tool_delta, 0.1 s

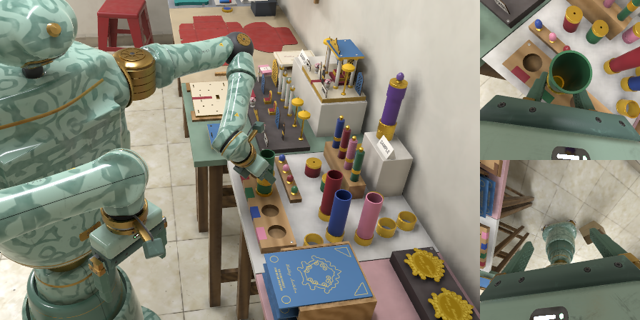R -156 657 528, 0 100 0, -62 0 -78, 110. L 99 852 1032, 47 79 38, 64 -1 -77, 47. Base. Camera 941, 2 61 79, 100 -4 0

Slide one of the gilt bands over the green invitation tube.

R500500500 L483499522500499500493 B500500500
